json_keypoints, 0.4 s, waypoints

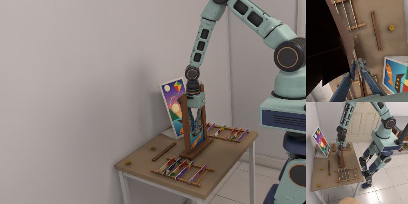R 459 13 114, 4 0 -100, 100 1 4, 14. Base. Camera -227 1105 703, 61 -72 -32, -78 -61 -12
{"arm": {"points": [453.8, 13.3, 234.0, 441.6, 13.1, 113.4, 475.6, 13.4, 114.7]}, "base": [0.0, 0.0, 0.000]}

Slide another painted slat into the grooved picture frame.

{"arm": {"points": [442.5, 9.3, 281.9, 430.1, 9.6, 161.3, 464.1, 9.8, 162.6]}, "base": [0.1, 0.3, 0.000]}
